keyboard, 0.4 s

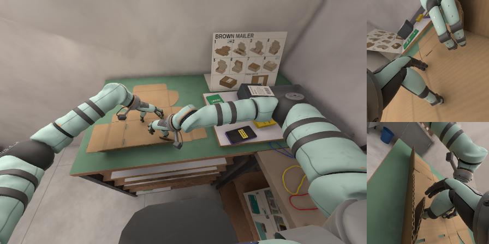R -97 466 276, -17 98 6, -92 -18 35, 42, tips 12 13 104, 18 67 105, 4 67 105. L -143 489 379, 2 100 1, -96 2 -27, 81, tips 11 6 103, 18 -89 104, 4 -90 105. Base. Head -8 44. Camera 503, 2 80 60, 100 -2 0

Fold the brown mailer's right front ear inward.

R> d11 r6 w15 e4 thumb 1 -2 0 L> x1 thumb 2 0 0
